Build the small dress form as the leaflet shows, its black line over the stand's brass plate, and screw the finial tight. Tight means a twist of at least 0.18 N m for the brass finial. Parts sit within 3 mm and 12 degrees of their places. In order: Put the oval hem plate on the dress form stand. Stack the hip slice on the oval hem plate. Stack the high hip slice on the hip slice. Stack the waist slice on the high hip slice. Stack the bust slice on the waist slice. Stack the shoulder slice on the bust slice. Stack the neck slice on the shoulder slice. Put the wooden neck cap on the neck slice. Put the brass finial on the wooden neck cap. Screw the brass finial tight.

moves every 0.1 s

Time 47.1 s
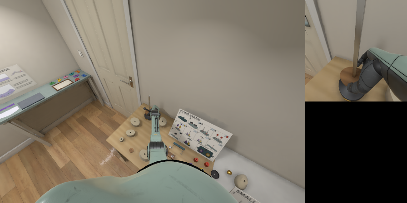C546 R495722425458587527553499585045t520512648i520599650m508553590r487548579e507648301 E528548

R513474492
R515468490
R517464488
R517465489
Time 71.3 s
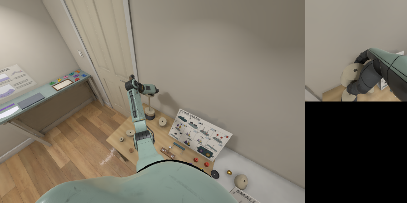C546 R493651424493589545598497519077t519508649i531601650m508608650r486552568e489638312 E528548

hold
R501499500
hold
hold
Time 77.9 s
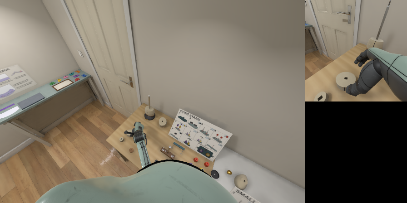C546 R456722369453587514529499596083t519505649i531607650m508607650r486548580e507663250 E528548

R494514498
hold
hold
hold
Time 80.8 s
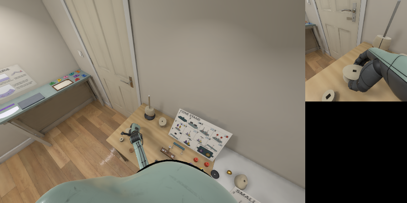C546 R449725370453587514527500596050t520520649i530589650m508590649r486549572e505663254 E528548

Rt501512498m499494499r500501497
R500500501
hold
Rt500511499m500494499r500501498
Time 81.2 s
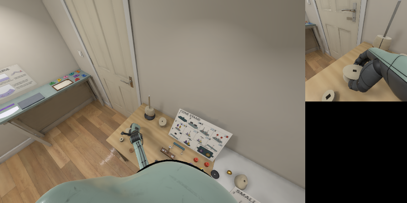C546 R449726370453587513527500596049t520521648i530589650m508590650r486550569e505663254 E528548

R501490502
R503474504500501500500
R508462510500502500500
R514458516500504500500
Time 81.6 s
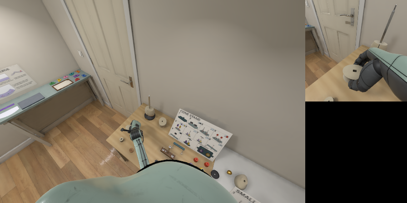C546 R452713373453587515530500596049t520521649i530588650m508590650r486551568e505663254 E528548

R519459523500506500500
R523462527499507500500
R524463528499508500500
R524463528500508500500
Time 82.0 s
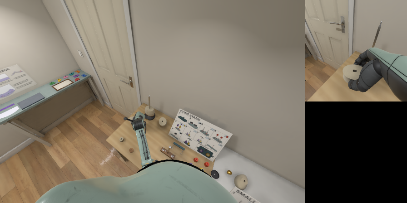C546 R462696385455587519540501592049t520521649i530588650m508590650r486551568e503662262 E528548

R524462527500508500500
R523460525500509499500
R522459524501509499500
R522460524501508500500
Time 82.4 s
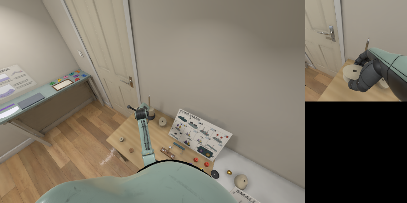C546 R472679397457587526552500586049t520521649i530588650m508590650r486551568e502660273 E528548

R522460524500507500500
R522460525500507500500
R522461527500508500500
R523464529501508499500t499510499i500496500r500501500
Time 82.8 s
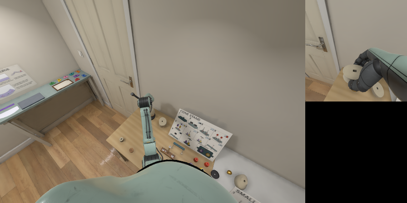C546 R480664407460586530560500580049t520521649i530588650m508590650r486551568e501655287 E528548

R523466531501507500500
R524468532500507500500
R522477529500507500500
R519490525501506500500t500509499m500495499
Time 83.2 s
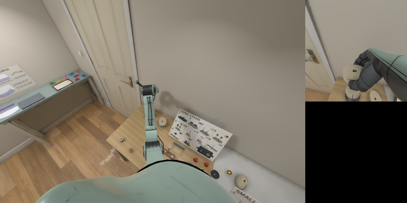C546 R492650422463586535569500572050t519520649i531588650m508590650r486552568e502647302 E528548

R512499517500504500500t500508499
R505500507i500497500
R501500501t500507499
R500500499501500499500i500497499m500496499
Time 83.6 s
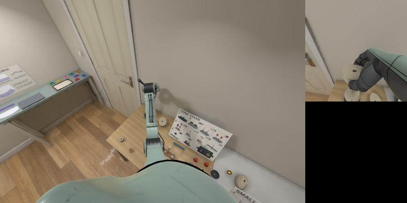C546 R494650425464586535571500571050t519520649i531589650m508590650r486552568e503645306 E528548

hold
hold
R500502500501500501500t501510499m500495499
R500505500502500502500t501511498i499496499m500494498
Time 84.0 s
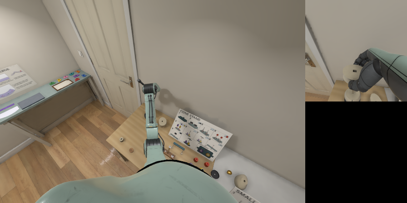C546 R494651425464586536571500571050t519520649i531589650m508590650r486552568e503645305 E528548

R501508500t501512498
R501510500t501513498i499494499m500493498
R500512500i500494500
R500514500
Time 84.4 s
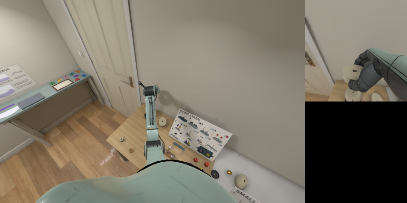C546 R494656425463585537571500571049t520521648i531588650m508590650r486552568e503646303 E528548

R500513500
R500510500
hold
R500504499t500511499
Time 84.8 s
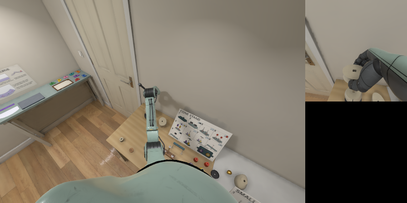C546 R494658426463585538571499571049t520521648i531588650m509590649r486552568e503647302 E528548

R500504500
hold
R500503500t499509499i499496499
R500500500m500495499
R500496500
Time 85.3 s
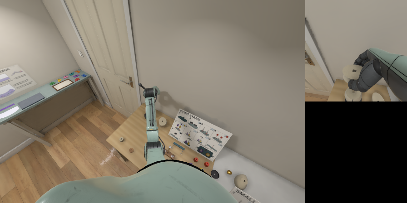C546 R494658426463585537571500571049t520520649i531588650m509589649r486552568e503647302 E528548

R500496499t499510499
R500498499501500500500
R500503499
R500507499
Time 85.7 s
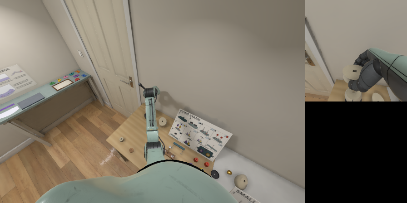C546 R494658425463585538571499571049t519520649i530588650m509590650r486552568e503648301 E528548

R500506499
R500502500
hold
hold
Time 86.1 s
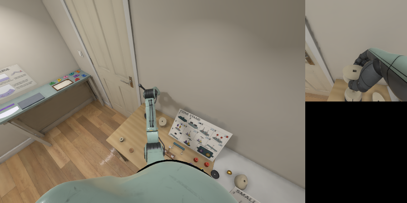C546 R494660425463585538571499571049t519520649i530588650m509590650r486552568e503648300 E528548

hold
hold
R500513500
R500526500
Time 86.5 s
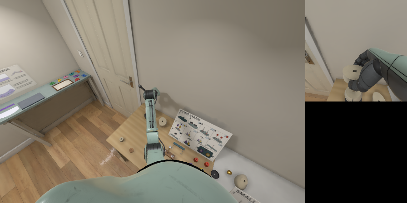C546 R494663425463585538571499571049t519520649i530588650m509590650r486552568e503648300 E528548

R501536500500501500500
R501540500
R500544500t501512499m499494499
R500544501500500499500
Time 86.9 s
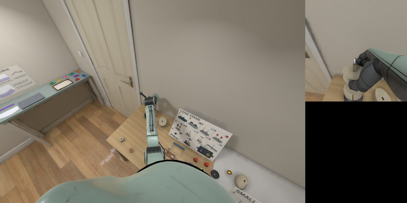C546 R494681425463585538571499570049t519520649i530588650m508589650r486552568e504651296 E528548

R501542500
R501539500t500510499m500495499
R501533500500501500500
R500526500
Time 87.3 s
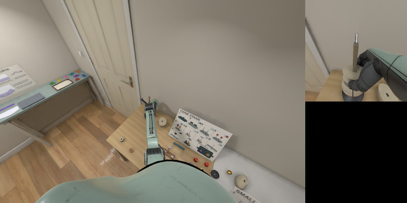C546 R494697425464585537571500570049t520520649i530588650m508589650r486552568e504652294 E528548

R500518501t500509499i500497500m500496499
R501513501t500507499i500498500m500497499
R501506500t500502500i500499500m500499500
Rt500501500i500501500m500501500
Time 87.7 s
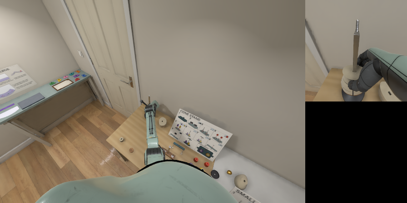C546 R494702425464585538571499570051t520518649i530588650m508589650r486552568e504652294 E528548

Rt501500500
Rt500500499i500501500m500501500
Rt500499500i500501500m500501500
Rt500498500i500504500m500503500
Rt500495500i500508500m500508500r500499503
Rt500492500i500511500m500510500r500499506
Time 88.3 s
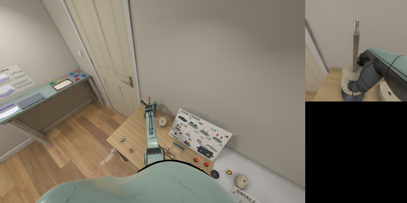C546 R494702425464585538571499570059t520515649i531593650m508594650r486552568e504652294 E528548

Ri500509500m500508500r500499506
Rt500498500r500499506
Rr500499505
Rr500498505
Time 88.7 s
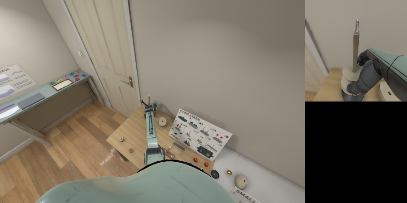C546 R494702425464585538571499570073t520509649i531601650m508601650r486550576e504652294 E528548

hold
Rr500499502
hold
hold
R506486493t500498500i500503500m500503500
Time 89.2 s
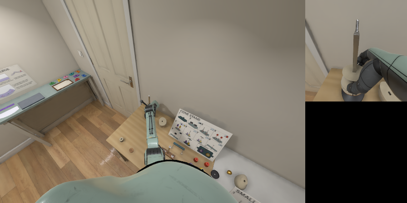C546 R494701425464585538571499570072t520510649i531601650m508601650r486548580e504652294 E528548

R513472486t500499500i500502500m500502500
R520473480498503499500t500495500i500505500m500505500
R524484477496507497500t500498500i500501500m500501500
R525505478494511496500t500496500i500504500m500504500
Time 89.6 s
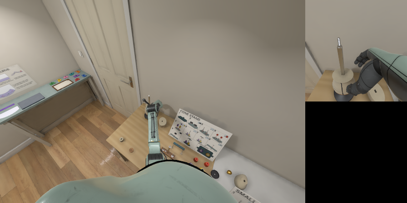C546 R504692417469588537576499564079t520507649i531605650m508605650r486548580e505655288 E528548

R524523480492514495500t500499500i500501500m500502500
R524529480491515494500t500495500i500505500m500505500
R526526478491515494500t500498500i500501500m500502500
R527522476490515495500t500495500i500504500m500504500
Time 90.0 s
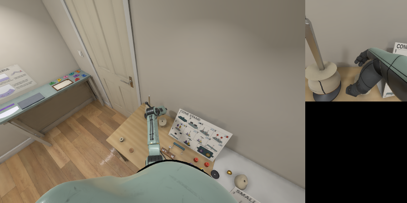C546 R514703408482593532587500549086t520503649i531609650m508609650r486548580e505656285 E528548

R527519476490516495500t500498500i500502500m500502500
R527519476491515496500t500495500i500505500m500505500
R525521478492514497500t500494500i500506500m500506500
R517526486494510498500t500495500
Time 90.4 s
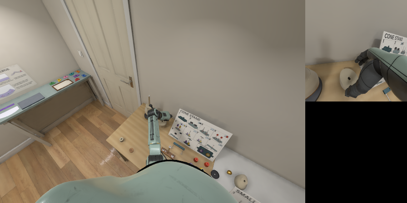C546 R527713397494597522597500526099t519497649i531615650m508615650r486548580e506656286 E528548

R508528496496505499500
R503519499498502499500
hold
R499500500
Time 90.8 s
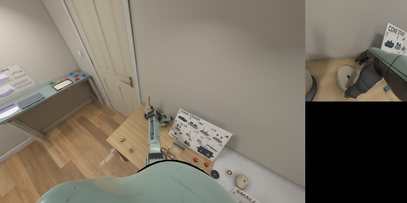C546 R528720396495598519597500523102t519495649i531616650m508617650r486548580e506655288 E528548

hold
R500503500
R500516503
R499529506
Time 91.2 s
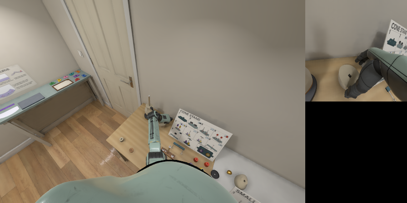C546 R528725397495598519597500523102t519495649i531616650m508617650r486548580e506654290 E528548

R498531507
R498525505
R499513502
R500504500
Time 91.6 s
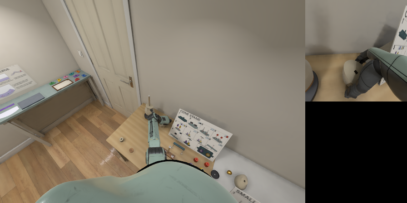C546 R527733399495598519597500523102t519495649i531616650m508617650r486548580e506651295 E528548

hold
Rt500501500i500499500m500499500
Rt500505500i500496500m500495500
Rt500508500i500492500m500492500
Rt500510500i500490500m500489500
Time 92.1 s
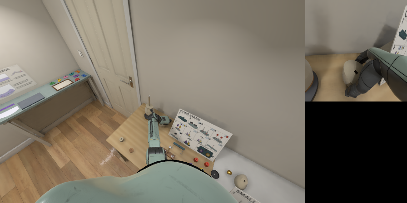C546 R527734399495598519597500523096t520498649i531614650m508614650r486548580e506651295 E528548

Rt500511500i500489500m500489500
Rt500501500i500501500m500499500
Rt500504500i500500499m500499500r500500499
Rt500507500i500498500m500499499r500500496
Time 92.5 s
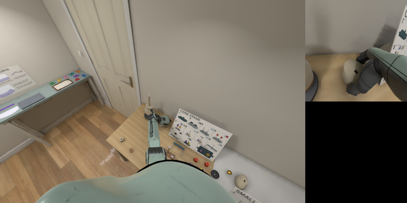C546 R527734399495598519597500523079t520507649i531606650m508605650r486548579e506651295 E528548

R500499500t500512500i500493500m500494499
R500494500r500500496
R500487500t501511500i499493500m500493500r500500497
R500477500i499493500r500500497
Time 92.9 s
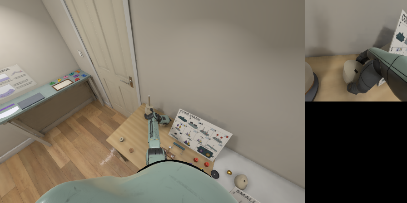C546 R527730399495598519597500523073t519511649i531604650m508602650r486548574e506652294 E528548

R500472500r500501497
R500481500t501511499i500493500r500501497
R500493500m500495499r500501497
hold
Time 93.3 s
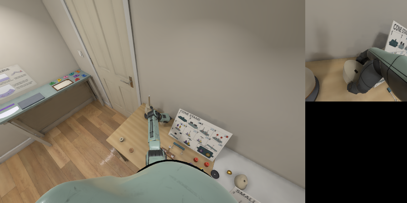C546 R527723399495598519597500523070t520512649i531602650m508601650r486550570e506653292 E528548

Rr500501497
R498500498500501500500t501508500i500495500
R485499490501504500500t501507500m500497500r500501498
R470500482501508500500t500506500i500496500r500501499
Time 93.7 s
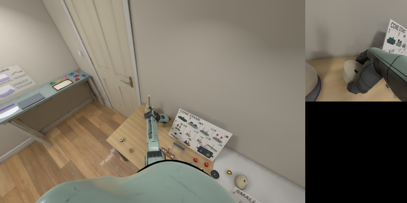C546 R523723396496598520598500519070t520512649i531602650m508601650r486551568e504653290 E528548

R460506477500511499500t500505500r500501500
R456511476500512500500i499497500m500498500
R456509475500512500500r500500501
R458505475499511500500t501505500r500500501
